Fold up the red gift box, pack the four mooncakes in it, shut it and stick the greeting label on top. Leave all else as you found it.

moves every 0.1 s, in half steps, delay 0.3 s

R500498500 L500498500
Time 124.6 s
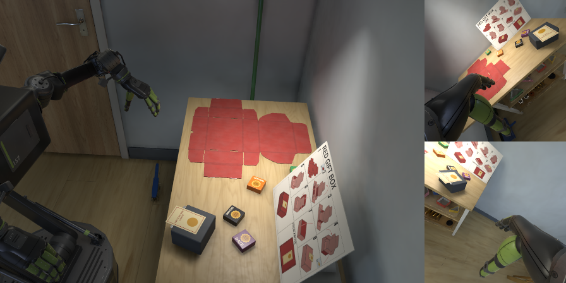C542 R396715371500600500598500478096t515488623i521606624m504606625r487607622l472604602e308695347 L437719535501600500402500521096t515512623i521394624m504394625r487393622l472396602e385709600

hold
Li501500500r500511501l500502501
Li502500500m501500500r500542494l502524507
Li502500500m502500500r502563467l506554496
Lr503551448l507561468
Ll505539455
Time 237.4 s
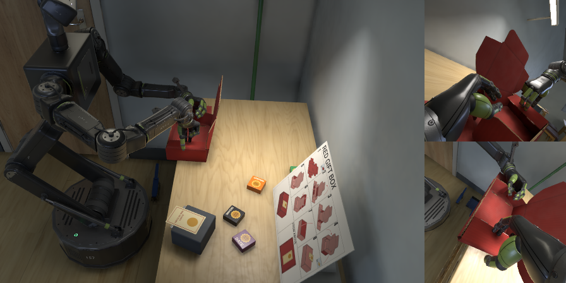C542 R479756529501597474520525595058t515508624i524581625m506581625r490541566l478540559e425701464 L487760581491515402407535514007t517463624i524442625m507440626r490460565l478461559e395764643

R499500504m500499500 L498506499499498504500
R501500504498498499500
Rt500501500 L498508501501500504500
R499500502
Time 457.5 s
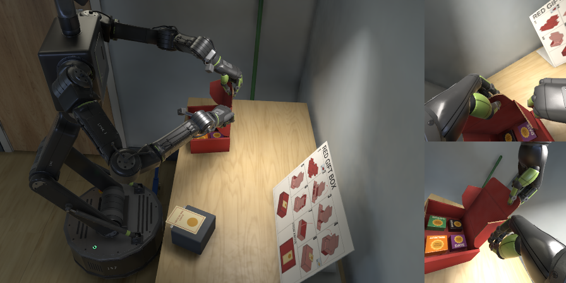C542 R516732530520591536546459579000t515541624i524550625m506549625r490541561l478541555e439705447 L524709552507600500401507490000t514459622i524448626m501448624r490457556l478458551e458685613

R537494523514472494500
R537498539507484498500
R537500554501494498500
R531500559
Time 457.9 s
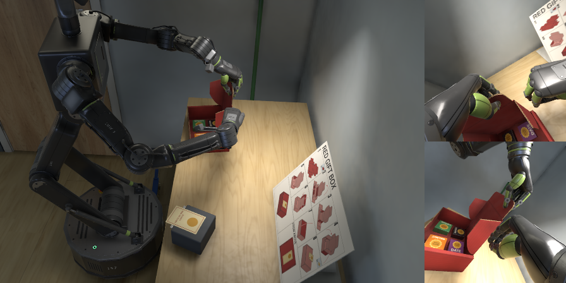C542 R524730531508583556514444581000t515541624i524550625m506549625r490541561l478541555e451709465 L524709552507600500401507490000t514459622i524448625m501448624r490457556l478458551e458685613

R525500559
R512498545
R498498529500500500500
R490498514
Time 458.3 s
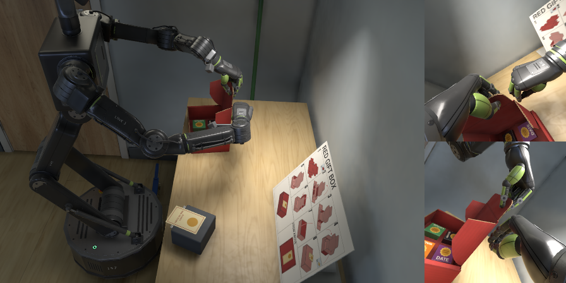C542 R531730541506581558509442581000t515541624i524550625m506549625r490541561l478541555e457707475 L524709552507600500401507490000t514459622i524448626m501448624r490457556l478458551e458685613

R486500504
R488498499
hold
hold
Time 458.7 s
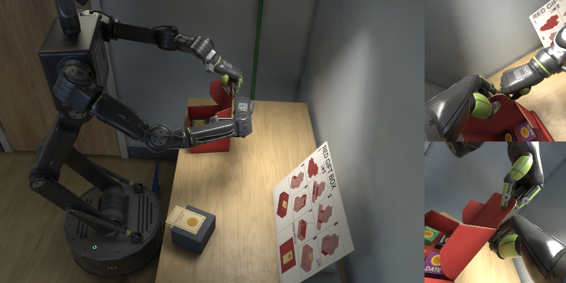C542 R531730548506582558509442581000t515541624i524550625m506549625r490541561l478541555e458707479 L524709552507600500401507490000t514459622i524448626m501448624r490457556l478458551e458685613

hold
hold
hold
R501500504
hold
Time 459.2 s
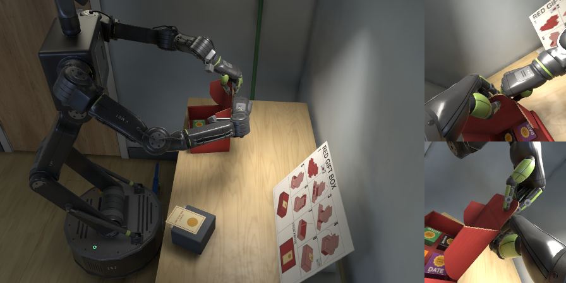C542 R530730548506581558509442581000t515541624i524550625m506549625r490541561l478541555e458708478 L524709552507600500401507490000t514459622i524448626m501448624r490457556l478458551e458685613

hold
hold
L487524503502500494500
L479520500502500484500
L473516501503498476500
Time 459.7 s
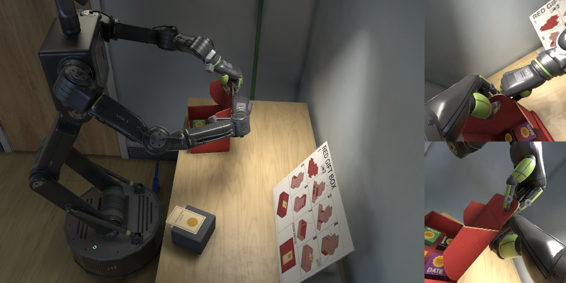C542 R530730548506581558509442581000t515541624i524550625m506549625r490541561l478541555e458708479 L524709552507600500401507490000t514459622i524448626m501448624r490457556l478458551e458685613

L470510502504498470500e492520527
L471510500505500468500
L475510501503500468500
L475514501503500468500
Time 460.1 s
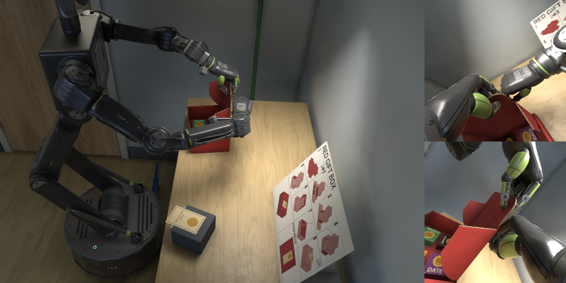C542 R531730548506581558509442581000t515541624i524550625m506549625r490541561l478541555e458708479 L522708552519598501402519490000t514459622i524448626m501447624r490457556l478458551e457688616

L477518502503500466500
L479522502503500466500m504515492
R499498502 L481524503503500468500
L483528501503500468500e490524506
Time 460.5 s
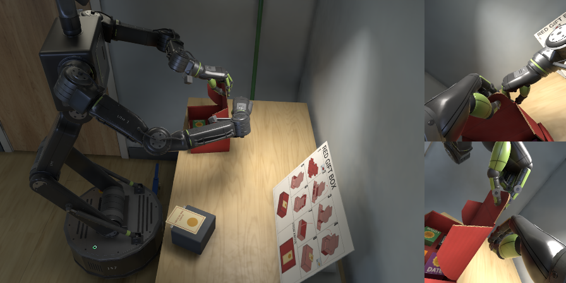C542 R531730548506581558509442581000t515541624i524550625m506549625r490541561l478541555e458708478 L518709552543590504410543491000t515458622i525447626m501447625r490457556l478458551e456692620

L487532501503500468500e491522504
L489538501502500469500e489526501
L489542501504500470500
L491544502505500468500
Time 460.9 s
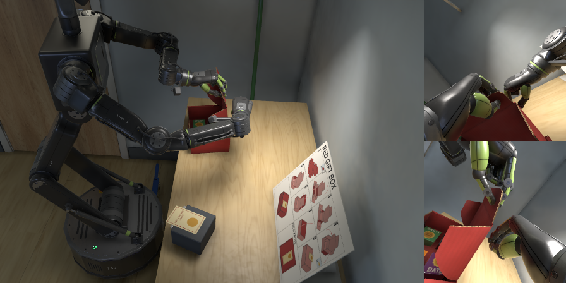C542 R531730548506581558509442581000t515541624i524550625m506549625r490541561l478541555e458708479 L514710551566575506425566492000t515457622i525446626m504446625r490457556l478458551e454696622

L494546500504500470500
L498546501504500470500
L498538501502500471500
L498530501502500478500
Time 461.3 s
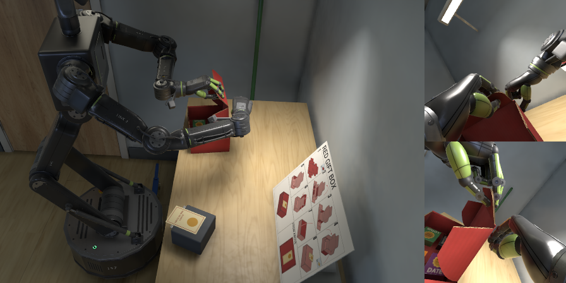C542 R530730548506581558509442581000t515541624i524550625m506549625r490541561l478541555e458708479 L512713551583555508445583494000t515456622i525445626m504444626r490457556l478458551e452701622

L496522501502500486500t504473486i494518492m501516491
L496516501502502494500
L498512501500502500500
hold
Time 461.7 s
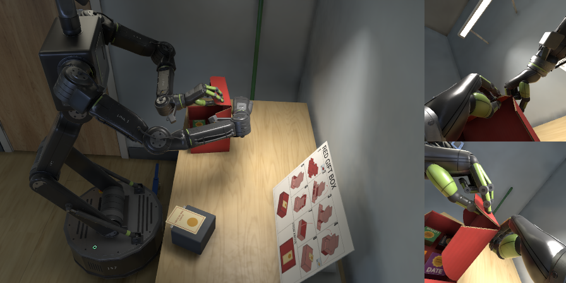C542 R531730548506581558509442581000t515541624i524550625m506549625r490541561l478541555e458708479 L513718551593535510465594496000t515458623i525445626m504445626r490457556l478458551e450706619

hold
Lt499509500i501503499m500501500l501500500
Lt498520502i501500500
L499510502t495531503i500499500m500500501
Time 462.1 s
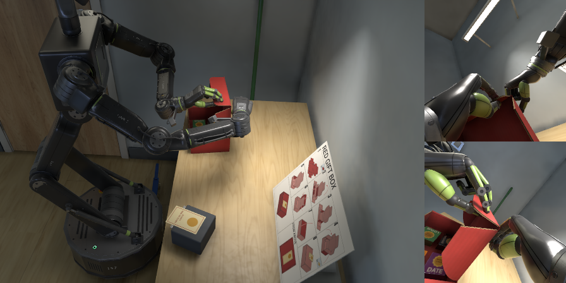C542 R531730548506581558509442581000t515541624i524550625m506549625r490541561l478541555e458708479 L512719551595531509469595496000t515458623i518445626m508445625r490457556l478458551e449707619

Lt494533502i499500500m500501500
Lt495530498m500502499
Lt496525496m500502499
Lt497521495
